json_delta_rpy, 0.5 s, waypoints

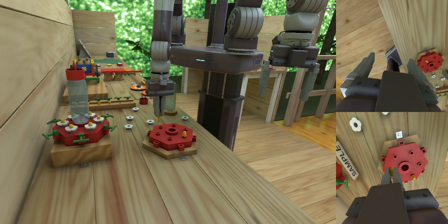R 355 57 125, -1 -1 -100, -92 40 0, 10. L 236 424 266, 1 1 -100, 57 -82 0, 94. Base. Camera 819 589 405, -64 -67 -37, -73 68 4

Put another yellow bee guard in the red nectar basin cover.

{"right": {"position": {"x": 12.6, "y": 76.3, "z": -21.1}, "rotation": {"roll": 0.5, "pitch": -0.1, "yaw": 0.0}, "grip": 0.00}, "left": {"position": {"x": -0.2, "y": 0.1, "z": 0.0}}, "base": {"forward": -0.2, "left": 0.0, "turn_left": 0.0}}
